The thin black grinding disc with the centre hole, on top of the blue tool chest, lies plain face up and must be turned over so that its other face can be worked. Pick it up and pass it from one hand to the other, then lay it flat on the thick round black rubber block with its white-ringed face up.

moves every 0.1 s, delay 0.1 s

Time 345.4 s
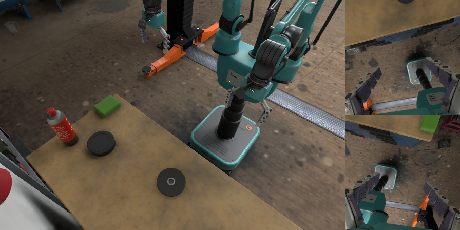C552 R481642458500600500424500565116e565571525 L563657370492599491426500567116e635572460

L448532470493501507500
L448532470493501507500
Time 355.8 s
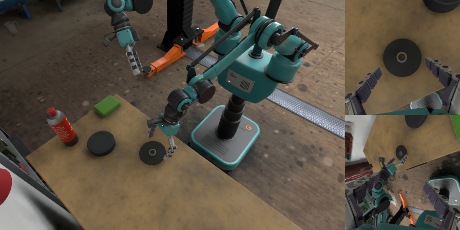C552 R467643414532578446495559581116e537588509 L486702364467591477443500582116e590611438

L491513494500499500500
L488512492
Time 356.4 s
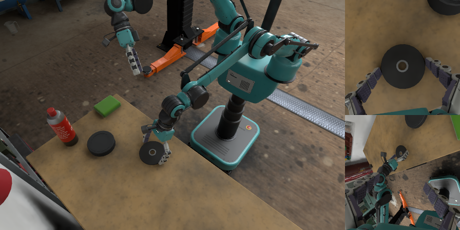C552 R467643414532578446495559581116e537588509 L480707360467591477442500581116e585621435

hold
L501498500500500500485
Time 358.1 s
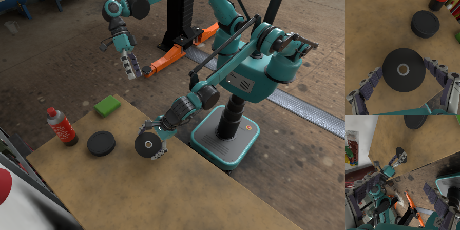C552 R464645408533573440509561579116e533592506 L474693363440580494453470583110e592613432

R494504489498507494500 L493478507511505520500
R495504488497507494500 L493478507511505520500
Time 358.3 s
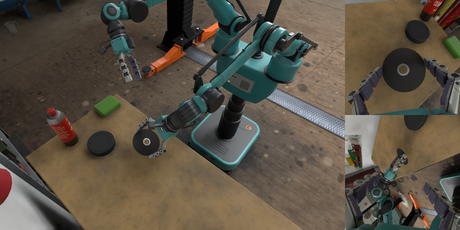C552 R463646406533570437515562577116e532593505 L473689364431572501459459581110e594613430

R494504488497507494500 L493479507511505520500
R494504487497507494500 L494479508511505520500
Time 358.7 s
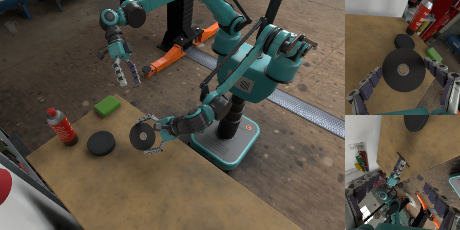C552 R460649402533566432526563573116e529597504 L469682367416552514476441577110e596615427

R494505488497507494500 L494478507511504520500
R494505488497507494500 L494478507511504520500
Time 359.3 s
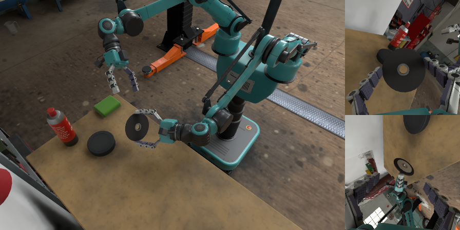C552 R456652395531559426542562567116e526601502 L466673370406519527504424565110e595622423

R503507479497506495500 L495478508511504519500
R506507479 L495479508511504519500
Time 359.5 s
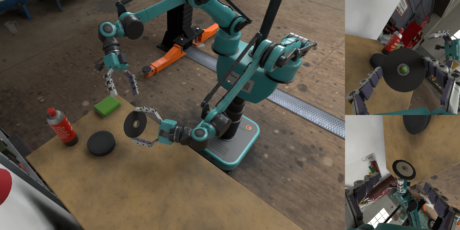C552 R456653392530558424547561564116e526602501 L464669371405506531515421560110e594626422

R508506481499503498500 L495480507510504518500
R510505484 L496483505508504515500
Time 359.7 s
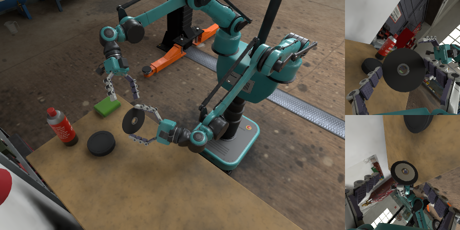C552 R456655388529556422550561562116e526603499 L463666372406493533525420554110e592631421

R510504487 L498487504506503511500
R508502492
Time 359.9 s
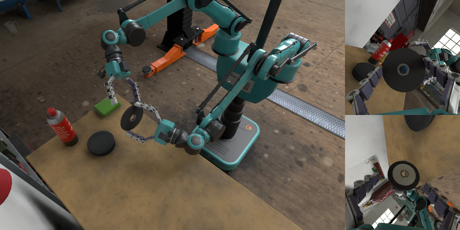C552 R458657384528555422552560561116e526604497 L462662373408480535536420548110e590638421

R505500495 L501495502501500503500
R503499498
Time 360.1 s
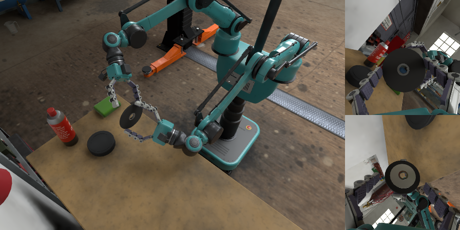C552 R459657383528555422552560561116e527604497 L462662374409476535539420546110e590639421

R503498499
hold
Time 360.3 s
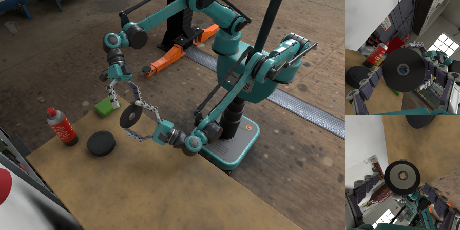C552 R460658382528555422552560561116e527604496 L462661374409476535539421546110e590639421

R502498500
L502498501
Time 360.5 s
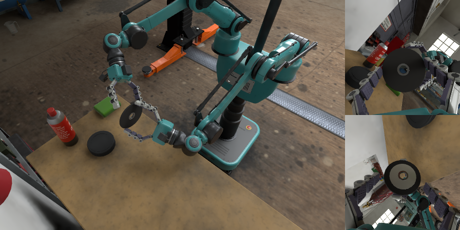C552 R460658382528555422552560561116e527604496 L462661374409476535539421546110e590639421

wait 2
R502498500
hold
R502499499
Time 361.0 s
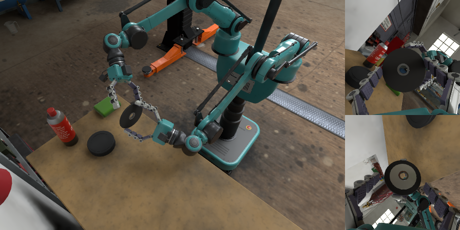C552 R460658382528555422552560561116e527604496 L462661374409476535539421546110e590638421

R505502495
R507506490499500499500
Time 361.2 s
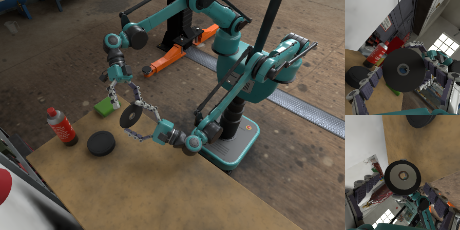C552 R460658382528555422552560561116e527604496 L462661374409476535539421546110e590638421

R506509487
R503511488
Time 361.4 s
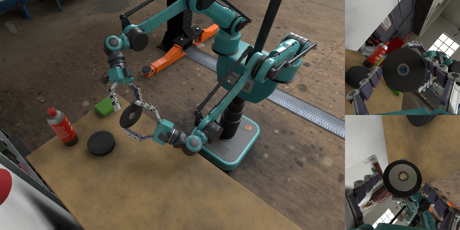C552 R461660379529554421552560561116e526606495 L462661374409476535539421546110e590638421

R500511490
R498510493
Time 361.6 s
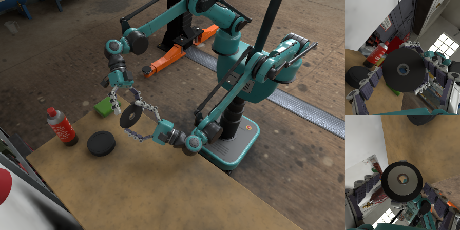C552 R461662377529554421552560561116e526607494 L462661374409476535539421546110e590638421

R499506496
hold
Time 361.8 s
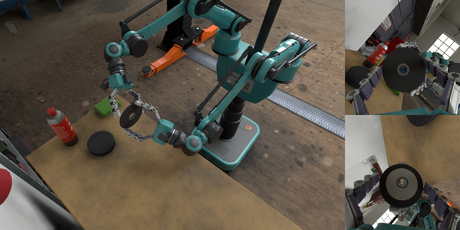C552 R460664376529554421552560560116e525610493 L462661374409476535539421546110e590638421

hold
R502498500500500500485
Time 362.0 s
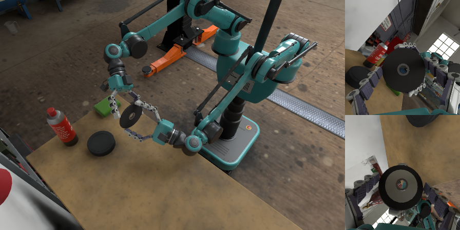C552 R460664376529554421552560560116e525610492 L462661374409476535539421546110e590638421

hold
R501498500
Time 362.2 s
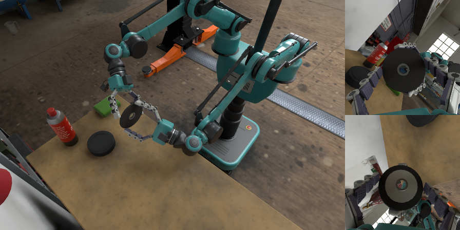C552 R460664376529554421552560560115e525610492 L462661374409476535539421546110e590638421

hold
hold
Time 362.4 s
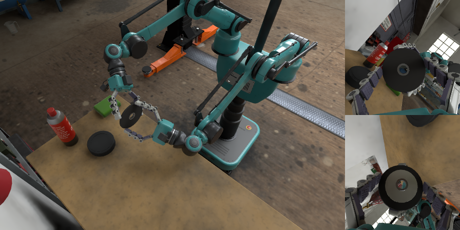C552 R460664376529554421552560561110e525610492 L462661374409476535539421546110e590638421

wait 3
R501498501
hold
hold
L502498501500500500510
hold
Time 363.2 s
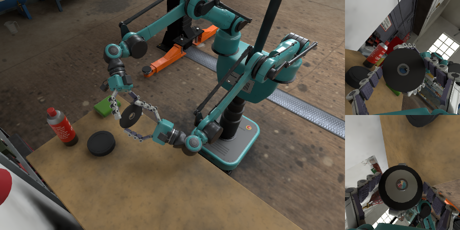C552 R460664376529554421552560560110e525610492 L462661374409476535539421546110e590638421

hold
hold
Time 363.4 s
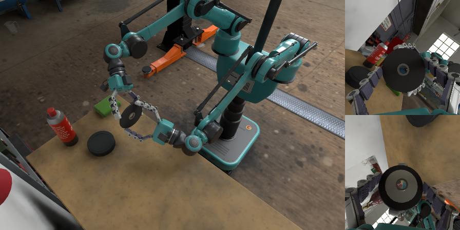C552 R460664376529554421552560560110e525610492 L462661374409476535539421546113e590638421

hold
hold
R501497500 L508505507
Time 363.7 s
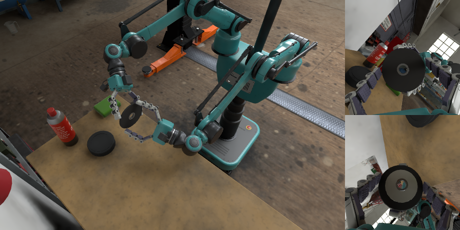C552 R460664376529554421552560560110e525610492 L462661374409476535539421546116e590638421

R501497500500500501500 L517512512
R498499500501498505500 L530514505
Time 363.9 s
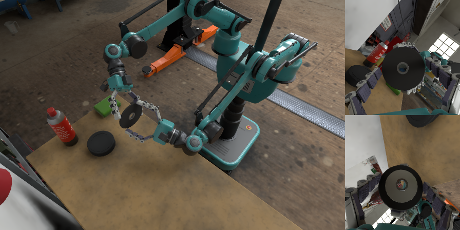C552 R460664376529554421552560561110e525611492 L463663375409476535539420546116e590638421

R495502500502496509500 L539510493
R492505500504494514500 L543501484
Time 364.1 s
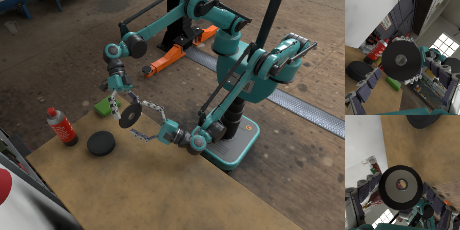C552 R459664376528556422549561562110e525611492 L468666376409476534539421546116e591635421

R490507499505493517500 L542492482500501500500
R488508499505492519500 L539486483
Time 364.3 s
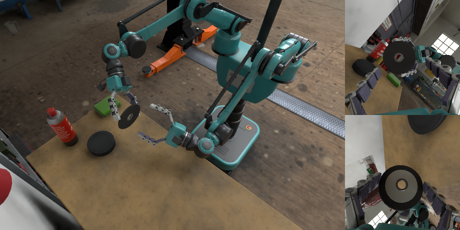C552 R458666375526560424541564565110e524613491 L475666373409476534539420546116e594632419

R487507500505492520500 L536485485
R486508500505492520500 L529488488
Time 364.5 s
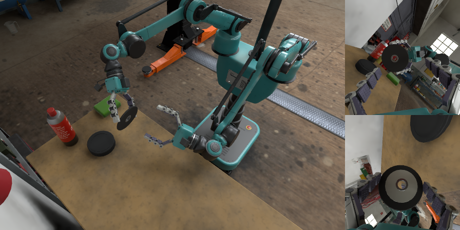C552 R455668375522566429527566570110e523616490 L484663369409476535539420546116e599627417

R487507500505492520500 L521491492
R487508499506492520500
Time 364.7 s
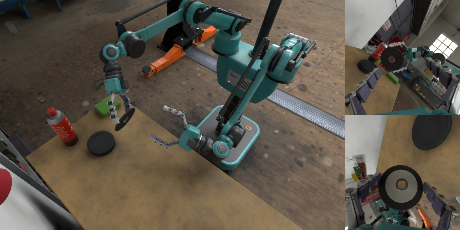C552 R452669375518570431518567572110e523616489 L487662368409476535539420546116e600626417

R487508500506492521500 L505496499
R486508500505492521500
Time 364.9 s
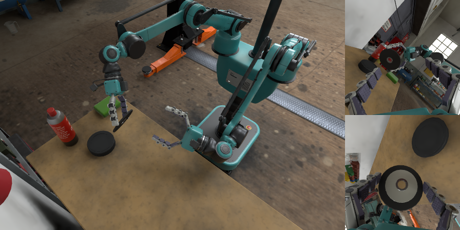C552 R449672374511575435503565576110e524619487 L489661367410476535539420546116e601625416

R486507500505492520500
R486507500505492520500
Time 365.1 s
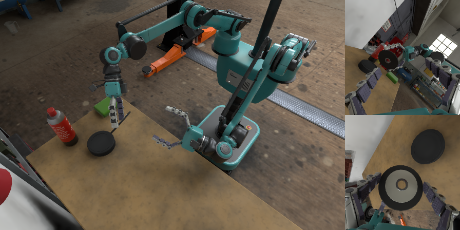C552 R447673374506578437494563577110e524619487 L489661367410476535539420546116e601625416

R487507499506491520500
R487508499505491520500
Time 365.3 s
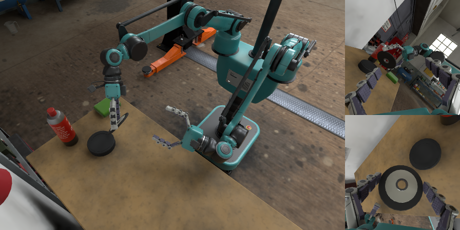C552 R444675374500580440482559579110e524620486 L489661367410476535539420546116e601625416

R487507500505492520500
R487507501505492520500
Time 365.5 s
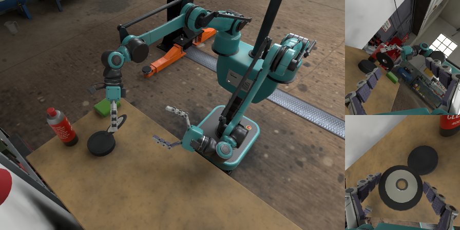C552 R442677374494582442471554579110e525620485 L489661367410476535539420546116e601625416

R487507500506492520500
R487507499506492520500
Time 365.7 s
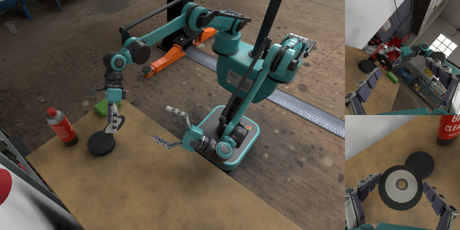C552 R439678374486582444461547579110e526619484 L489661367410476535539420546116e601625416

R487507499505492520500
R486507500505492520500
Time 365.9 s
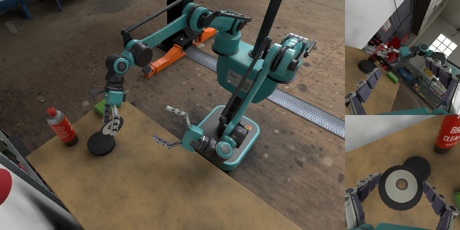C552 R436681373477582447449537578110e527619483 L489661367410476535539420546116e601625416

R486506500505491520500
R486506500506491520500
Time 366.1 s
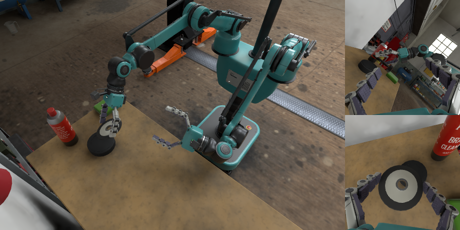C552 R434682373472580448443530577110e527619483 L489661367410476535539420546116e601625416

R487507499505492520500
R486511498505492520500
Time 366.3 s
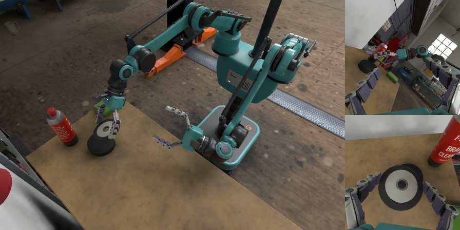C552 R431683373465578449436520574110e528619482 L489661367410476535539420546116e601625416

R487514497505493519500
R488518497504495513500
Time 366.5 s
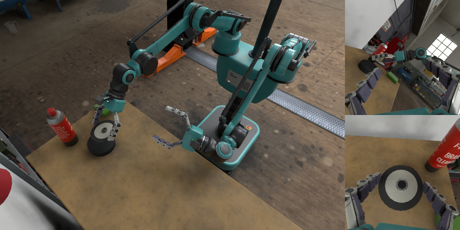C552 R429686372458575449430509571110e529619482 L489661367410476535539420546116e601625416

R492519497502497508500
R495513498
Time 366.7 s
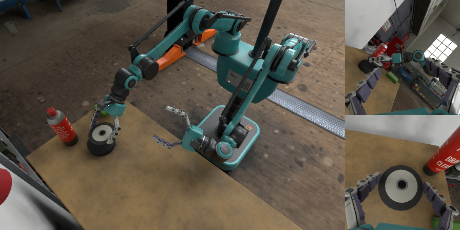C552 R426690371453573449427501569110e528622480 L489661367410476535539420546116e601625416

R499506500
hold
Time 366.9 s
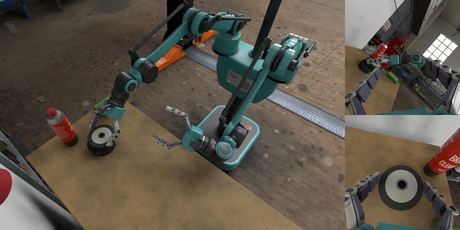C552 R425692371453572449427500568110e528623480 L489661367410476535539420546116e601625416

hold
hold
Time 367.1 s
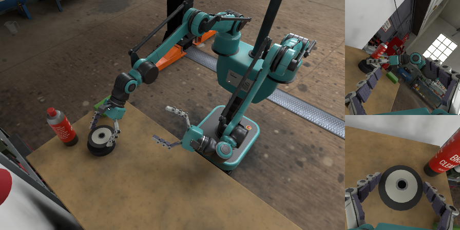C552 R426692371453572449427500568110e528623480 L489661367410476535539420546116e601625416

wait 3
L500499502
hold
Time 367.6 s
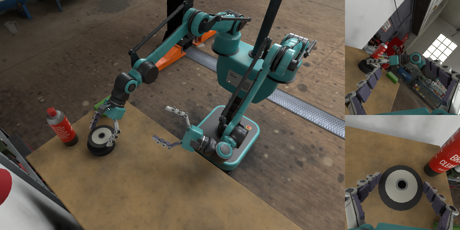C552 R426692371453572449427500568110e528623480 L489661367410476535539420546116e601625416

hold
L501498501
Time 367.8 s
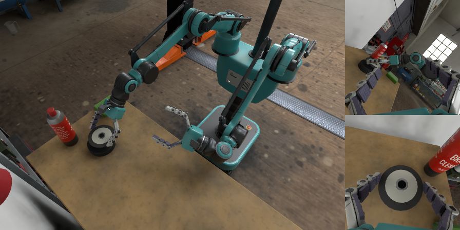C552 R426692371453572449427500568110e528623480 L489662367410476535539420546116e601625416

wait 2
R498502497
R495506494500500499500
